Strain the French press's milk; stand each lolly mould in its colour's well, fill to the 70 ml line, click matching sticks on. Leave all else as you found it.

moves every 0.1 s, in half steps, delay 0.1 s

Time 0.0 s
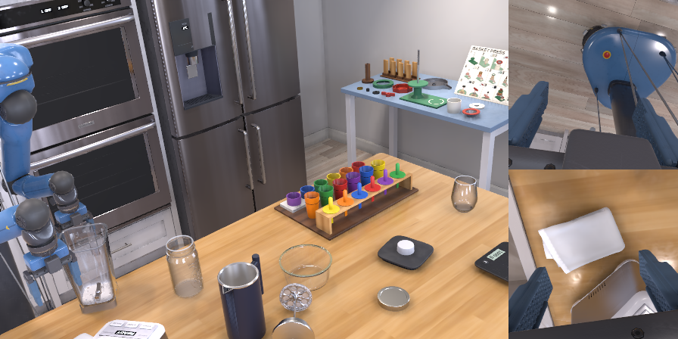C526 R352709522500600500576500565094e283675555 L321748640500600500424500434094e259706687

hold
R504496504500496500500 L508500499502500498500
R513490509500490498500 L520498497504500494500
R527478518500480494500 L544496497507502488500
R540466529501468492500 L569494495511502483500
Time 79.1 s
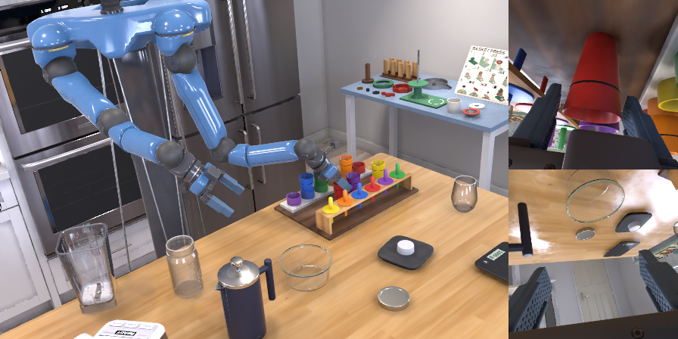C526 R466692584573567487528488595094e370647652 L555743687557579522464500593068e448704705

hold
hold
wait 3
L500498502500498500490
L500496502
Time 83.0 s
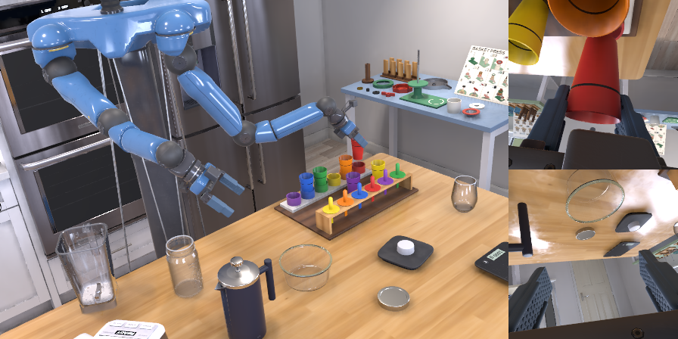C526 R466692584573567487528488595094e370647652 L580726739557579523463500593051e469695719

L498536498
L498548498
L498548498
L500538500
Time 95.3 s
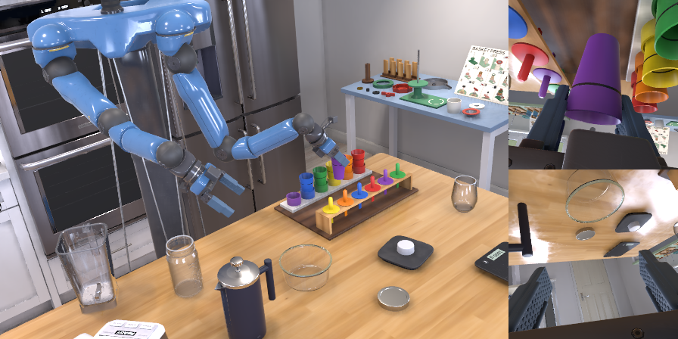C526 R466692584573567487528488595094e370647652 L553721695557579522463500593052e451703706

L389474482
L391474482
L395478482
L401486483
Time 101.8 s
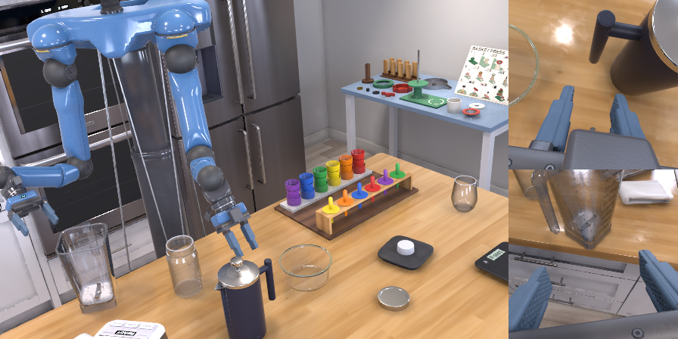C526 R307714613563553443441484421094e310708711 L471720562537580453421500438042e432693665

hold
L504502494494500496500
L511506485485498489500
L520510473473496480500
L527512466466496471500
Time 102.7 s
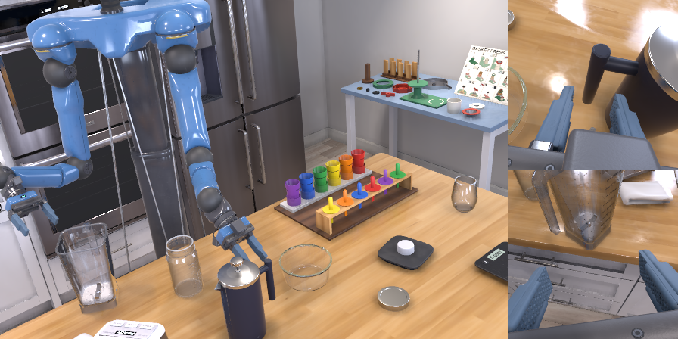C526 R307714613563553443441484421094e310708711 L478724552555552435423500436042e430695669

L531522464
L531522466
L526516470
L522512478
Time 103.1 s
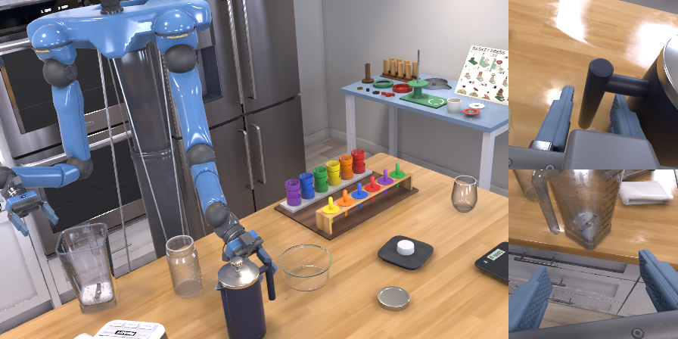C526 R307714613562553443441484421094e310708711 L484729544557547433423500436042e434689661

L513506487
L507500492500500500460
L502498498500500500460
L502498500500500500460
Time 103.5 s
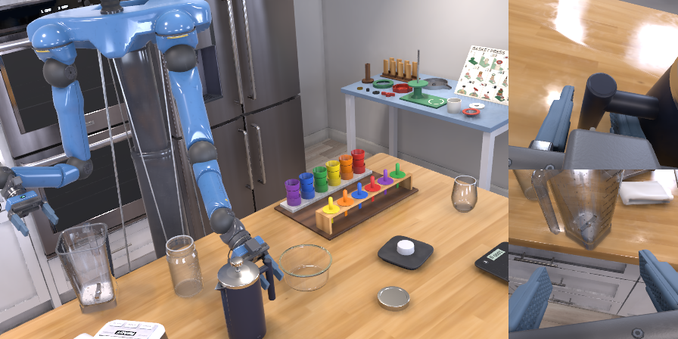C526 R307714613562553443441484421094e310708711 L488731540557547433423500436042e436684655

L500498500500500500466
hold
hold
hold
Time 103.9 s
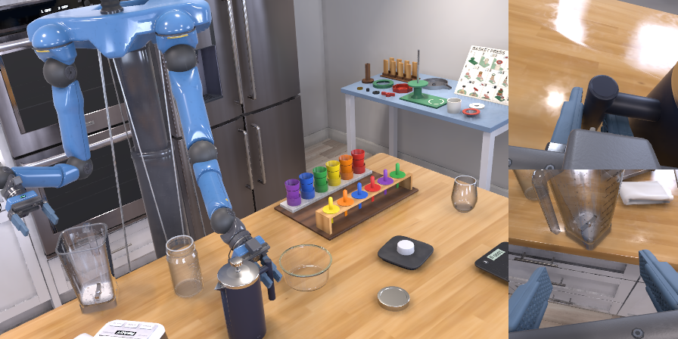C526 R307714613563553443441484421094e310708711 L488731540557547433423500436024e436684655

hold
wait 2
R503506508502498500500 L500496500498500502500
R505512518506496498500 L500494500
R508518527510494499500 L498488500498500504500
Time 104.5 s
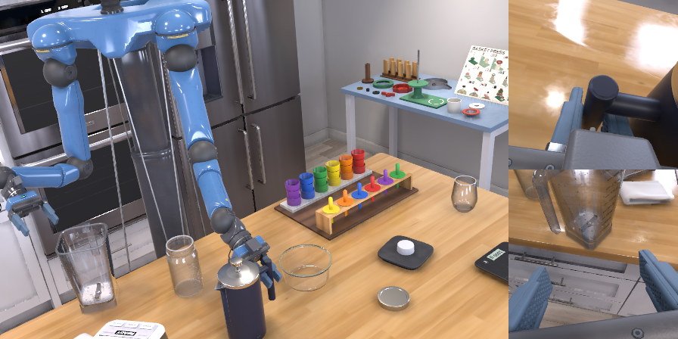C526 R307714613563554444441485420094e310708711 L488731540557547433423500436024e436684656

R510522531512494499500 L498480500496500504500
R510522533512492499500 L500468500494498504500
R509522535510492497500 L500456502494498504500
R508518531510494497500 L494446502494500506500
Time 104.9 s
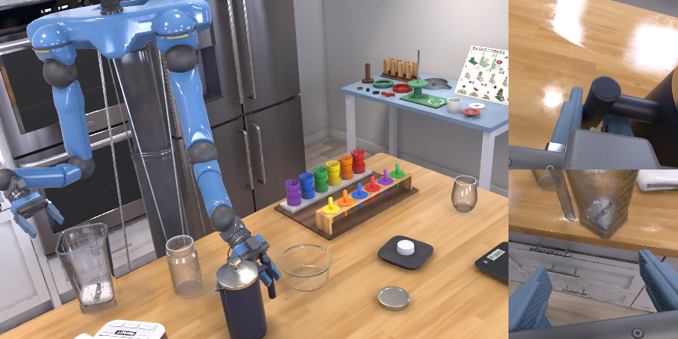C526 R309719619566557451445493417094e311709713 L488728540556547432424498435025e436685656

R504512526508496499500 L484432497489502509500
R501506518 L474418500489504507500
L464416499492504505500
L450420496491506507500
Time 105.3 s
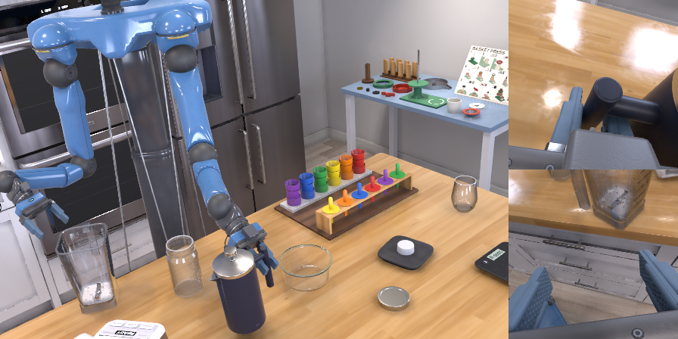C526 R311722624568559457448498415094e312709715 L486717540555548432423498437025e435687658

L438424495491508507500
L424424496492512505500
L416426498492514505500
L410428499494514506500
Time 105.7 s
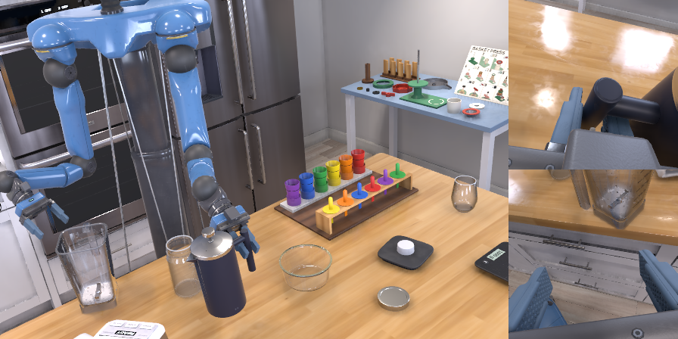C526 R311722624568559457448498415094e312709715 L473703539550548428419498442025e431688659

L408428503494516506500
L405430505491518507500
L407432509491518507500
L405434511493520508500
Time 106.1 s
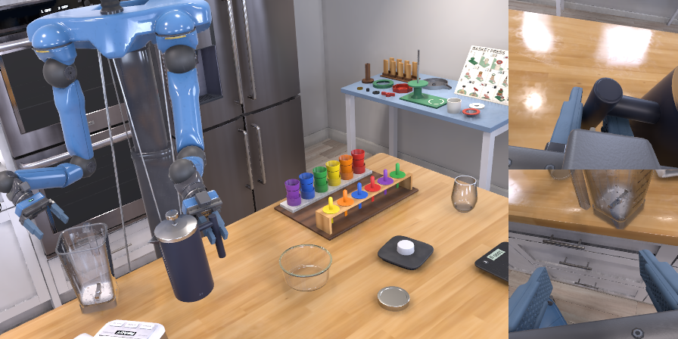C526 R311722624568559457448498415094e312709715 L453690538541548422412498453025e425689660

L405436515495520508500
L402438517495520508500
L400442521493522510500
L400446525493524510500
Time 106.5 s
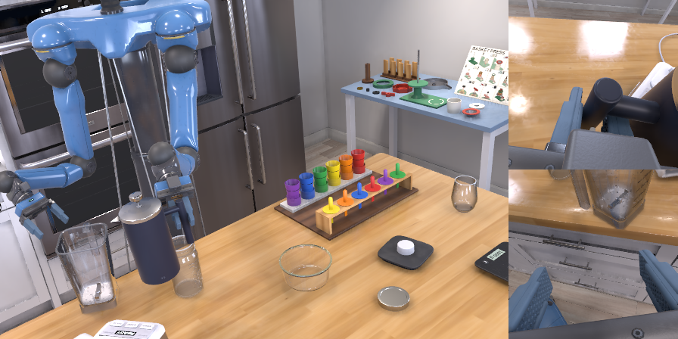C526 R311722624568559457448498415094e312709715 L433678541528548417406498467025e419689660

L400450527495524508500
L400454529497526508500
L397458533497526510500
L397464537495526510500
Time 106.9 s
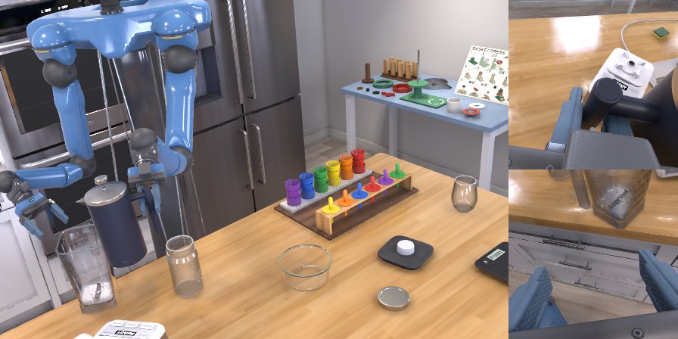C526 R311722624568559457448498415094e312709715 L411669546512548413401498485025e413689660

L397470540497528510500
L397474542497528508500
L396476544497528508500
L398480549499528510500
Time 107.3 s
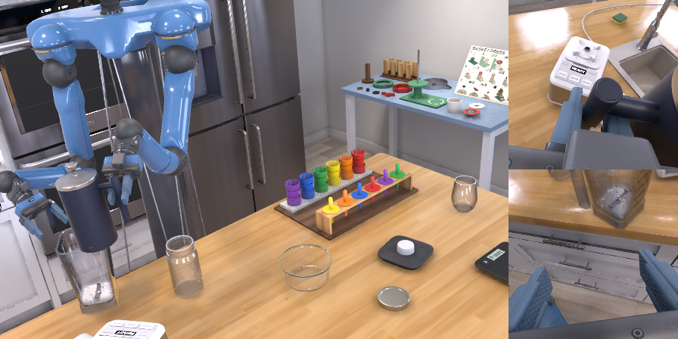C526 R311722624568559457448498415094e312709715 L389665554493547412400498506025e408690663

L400482551501528510500
L402484553499530508500
L404486553499528508500
L412486552501526510500
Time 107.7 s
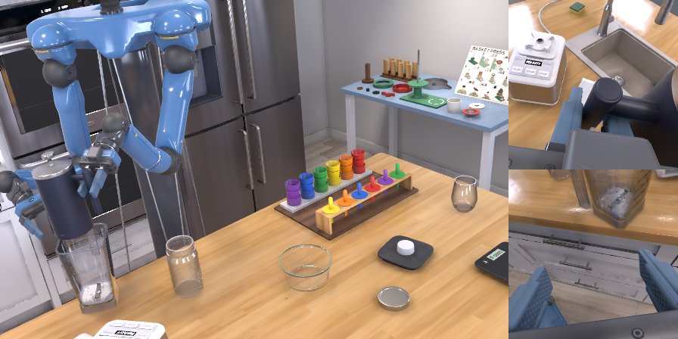C526 R311722624568559457448498415094e312709715 L367662564474547416404498529025e402691666

L422486546503524510500
L439488540501518508500
L453490533501514508500
L468492524503510508500
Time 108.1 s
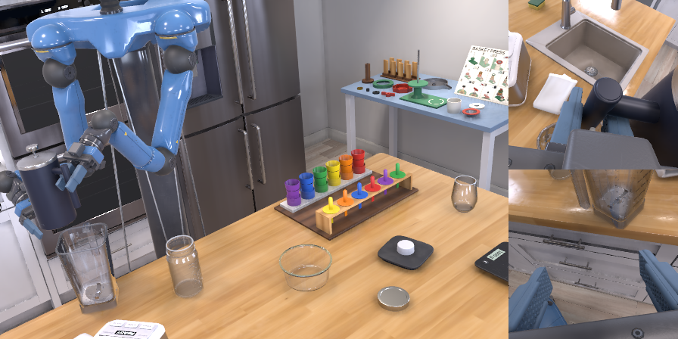C526 R311722624568559457448498415094e312709715 L350661573460547422411498545025e398692669

L481492517503506508500
L491492511503504508500
L499492508505502510500
hold
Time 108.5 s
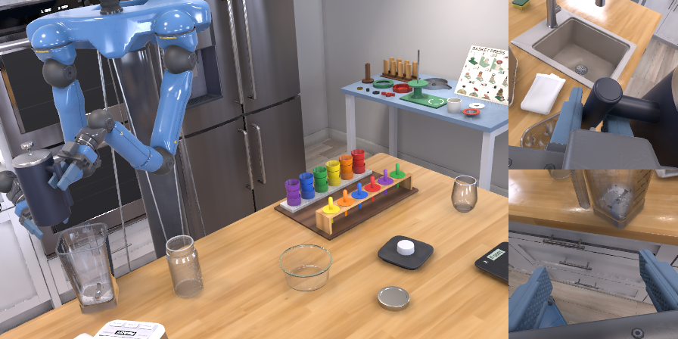C526 R311722624568559457448498415094e312709715 L344661576455547424413498550025e397692669

L502492504503500510500
L502492504503500510500
L502492506
L500490506505500510500
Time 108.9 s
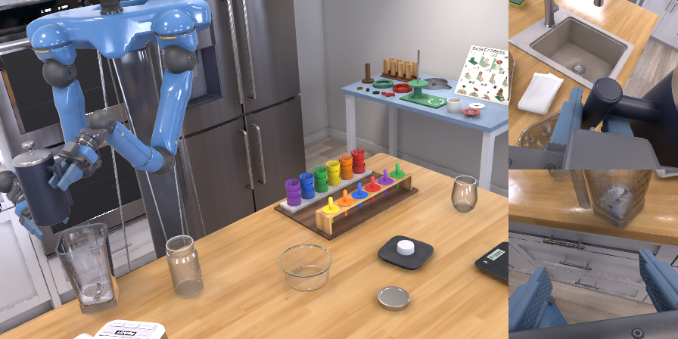C526 R311722624568559457448498415094e312709715 L345661576454547425414496550025e397692669

L500492506
R502496506
hold
hold
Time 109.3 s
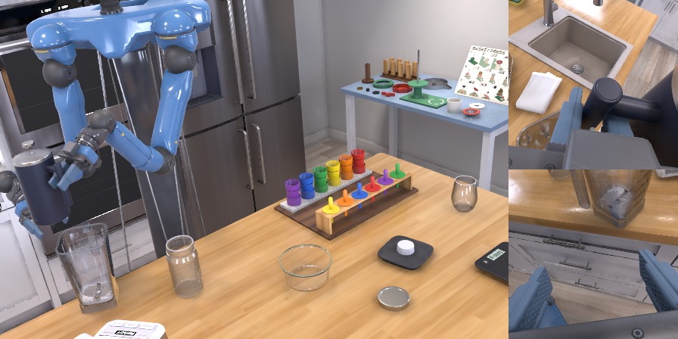C526 R311722624568559457448498415094e312709715 L345661576453547425414494550025e397692669

hold
B500501501
B498504502
B496508504
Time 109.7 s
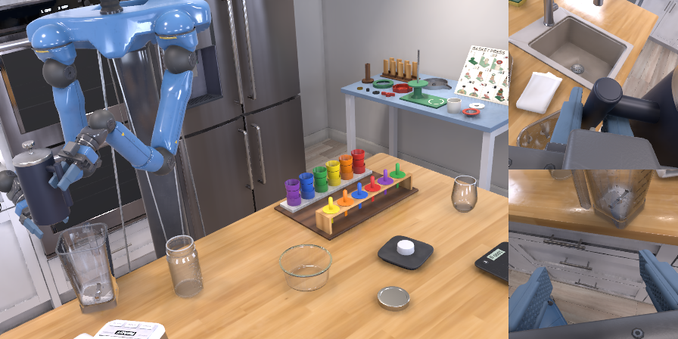C526 R311722624568559457448498415094e313709715 L345662576454547425414494550025e398692670

B495513506
B493517509
B491521511
B489525513
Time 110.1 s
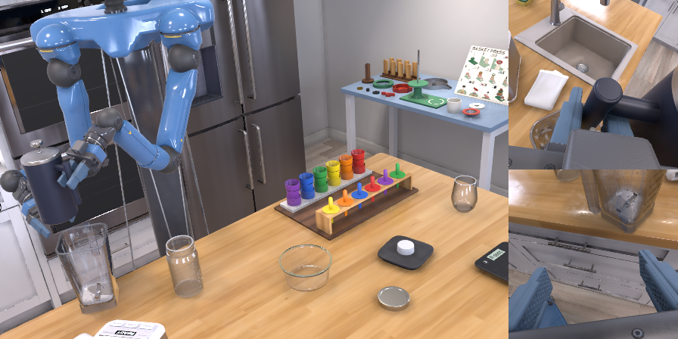C526 R318722625569559458450498414094e318709716 L352662578455547424413495548025e404692672

B488529515
B487532517
B485535518
B483538520
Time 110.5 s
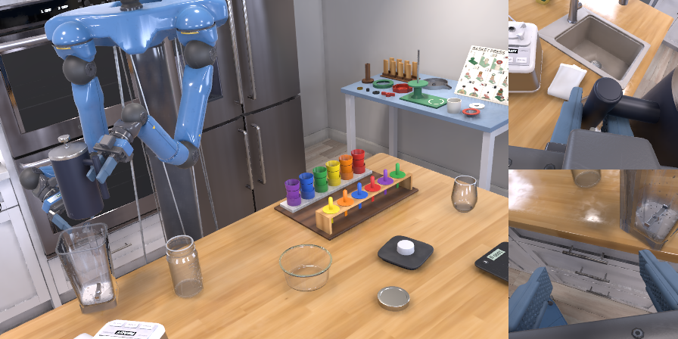C526 R336722628571559461454498411094e332709719 L373662583458547422411495544025e419692679

B482541521
B481544523
B480546524
B479548525
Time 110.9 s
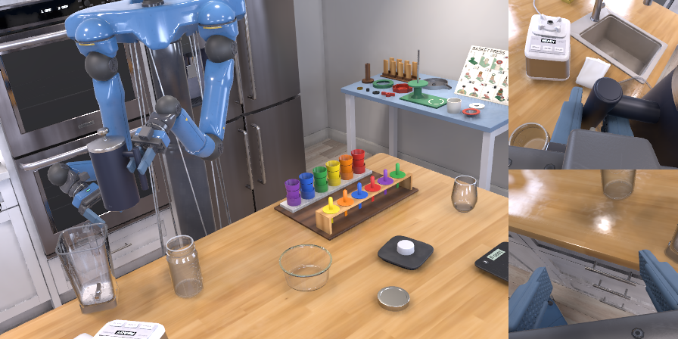C526 R361722634573559466459498409094e351709725 L401662591464547420408494538025e441692690

B479550526
B478551527
B478551527
B477552527
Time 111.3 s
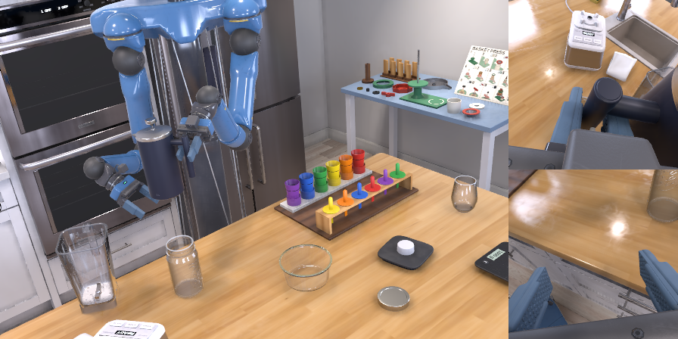C526 R392722644576559472467498406094e374709733 L435662604470547417405494531025e467692706

L497490508 B477552527
B477552527
B478551527
B478551527
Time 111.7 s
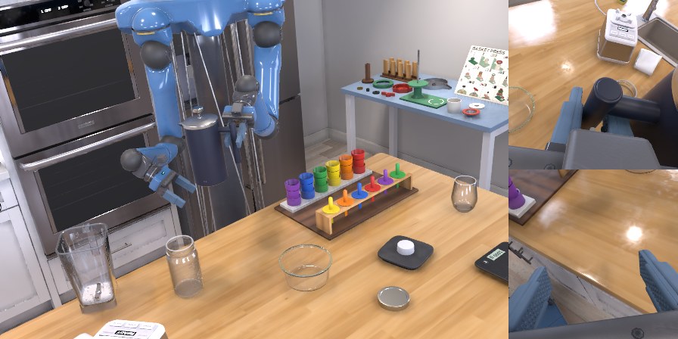C526 R426722658578559480476498403094e403709747 L473661623478547414403494522025e498692730

B478550526
B479548525
B480546524
B481544523
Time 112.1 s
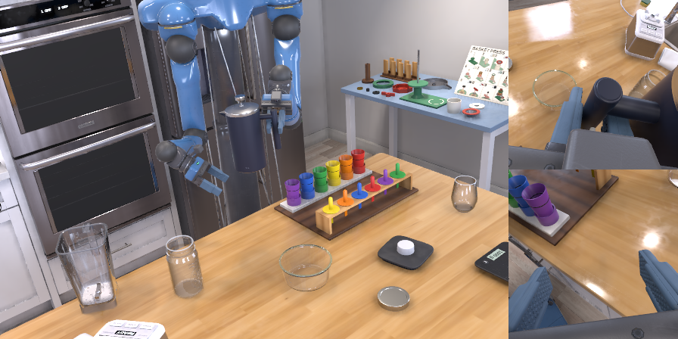C526 R451722671579559485483498401094e419709756 L501661639484547413401494515025e515692745

B482542522
B484538520
B485535519
B486532517
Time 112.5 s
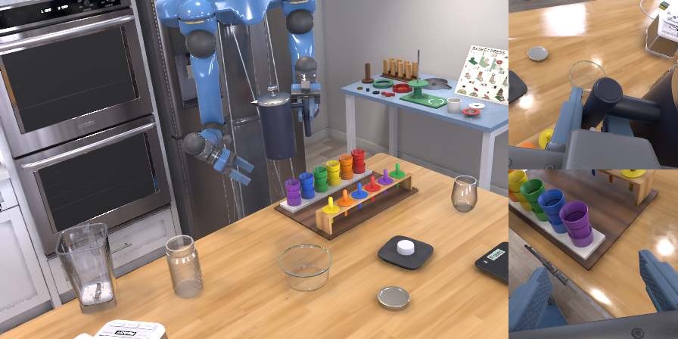C526 R474722685580559490490498401094e436709767 L525661657490547412400494508025e533692763

B488529515
B490525513
B491521511
B492517509
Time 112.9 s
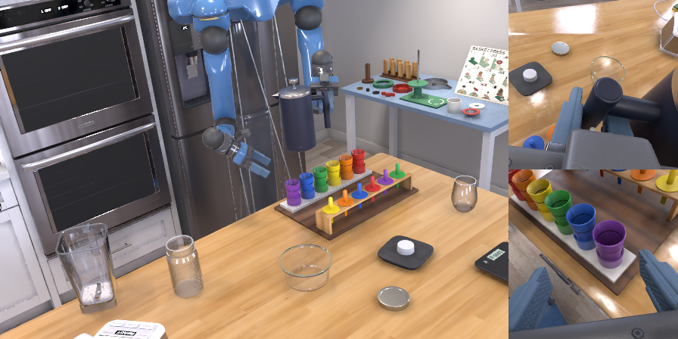C526 R490722696581559494494498400094e448709776 L542661670494547412400494503025e544692776

B495513507
B497509504
hold
hold
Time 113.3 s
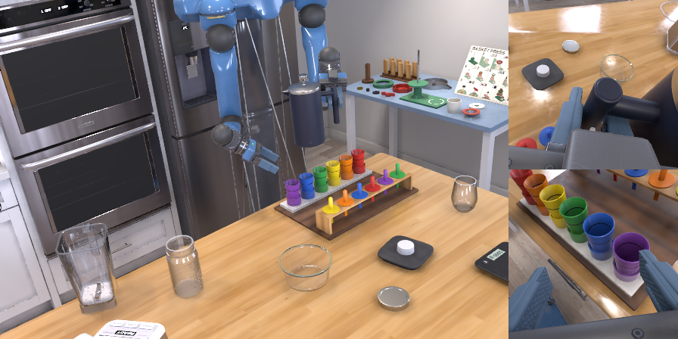C526 R497722701581559496497498400094e453709781 L550661676496547412400494501025e550692783

hold
hold
hold
hold
